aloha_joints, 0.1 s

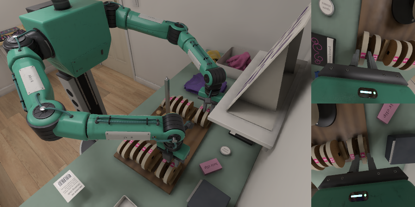R joints 79 23 -89 60 83 -82 -53, 750 -183 131, 0 0 -100, 100 0 0, 24. L joints 76 21 -86 58 81 -82 -53, 749 163 110, -1 -1 -100, -100 0 1, 24. Torso joints 705. Base. Camera 931 -480 776, -46 57 -69, 82 57 -7
[1.332, 0.359, -1.508, 1.004, 1.405, -1.426, -0.920, 0.22, 1.385, 0.401, -1.557, 1.042, 1.447, -1.430, -0.924, 0.22, 0.705, 0.000, 0.000, 0.000]

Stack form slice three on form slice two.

[1.327, 0.352, -1.537, 0.987, 1.416, -1.395, -0.924, 0.22, 1.385, 0.401, -1.557, 1.042, 1.447, -1.430, -0.924, 0.22, 0.705, 0.000, 0.000, 0.000]
